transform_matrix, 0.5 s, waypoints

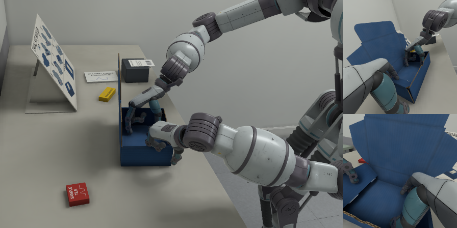R 698 57 22, -1 37 -93, 100 2 0, 52, tips 23 7 153, 22 104 154, 9 54 92. L 651 247 64, 0 -32 -95, -75 63 -21, 52, tips 21 -9 153, 21 -108 154, 8 -54 93. Base. Camera 819 1204 772, -16 -85 -50, -99 13 10
right matrix: -0.019 1.000 -0.009 0.698 0.927 0.021 0.374 0.057 0.374 -0.002 -0.927 0.022; gripper: 0.052; thumb: 0.023 0.007 0.153; index: 0.022 0.104 0.154; middle: 0.009 0.054 0.092
left matrix: -0.664 -0.747 -0.003 0.651 -0.707 0.630 -0.320 0.247 0.241 -0.211 -0.947 0.064; gripper: 0.052; thumb: 0.021 -0.009 0.153; index: 0.021 -0.108 0.154; middle: 0.008 -0.054 0.093
base: 0.000 0.000 0.000

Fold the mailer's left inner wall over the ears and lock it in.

right matrix: -0.007 0.999 -0.032 0.697 0.930 0.018 0.367 0.058 0.367 -0.027 -0.930 -0.003; gripper: 0.049; thumb: 0.021 0.011 0.153; index: 0.021 0.105 0.155; middle: 0.009 0.054 0.091
left matrix: -0.752 -0.659 -0.001 0.661 -0.650 0.742 -0.163 0.258 0.108 -0.122 -0.987 0.045; gripper: 0.050; thumb: 0.021 -0.010 0.153; index: 0.019 -0.103 0.154; middle: 0.009 -0.055 0.093
